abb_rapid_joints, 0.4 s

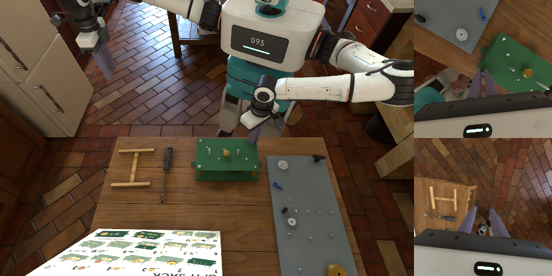R joints 132 62 -112 81 -74 108 -101, 450 -441 279, 0 0 -100, -88 -48 0, 40. L joints 116 33 -113 120 -75 73 147, 361 112 102, 0 0 -100, 91 -40 0, 10. Torso joints 372. Base. Camera 844 210 812, -47 -30 -83, -49 87 -3
T_ROB_R: MoveAbsJ [132.0,62.4,-112.1,80.7,-73.9,108.4,-101.1], vmax, fine, tool0;
T_ROB_R: g_MoveTo 39.9;
T_ROB_L: MoveAbsJ [115.6,32.5,-112.9,120.4,-75.1,72.5,147.3], vmax, fine, tool0;
T_ROB_L: g_MoveTo 9.5;
Set_torso [372.0];
Set_base [0.0,0.0,0.0];

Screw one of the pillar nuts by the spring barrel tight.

T_ROB_R: MoveAbsJ [132.1,62.3,-112.1,80.6,-73.8,108.4,-101.2], vmax, fine, tool0;
T_ROB_L: MoveAbsJ [114.8,32.9,-111.9,120.4,-75.4,73.1,136.9], vmax, fine, tool0;
T_ROB_L: g_MoveTo 0.0;
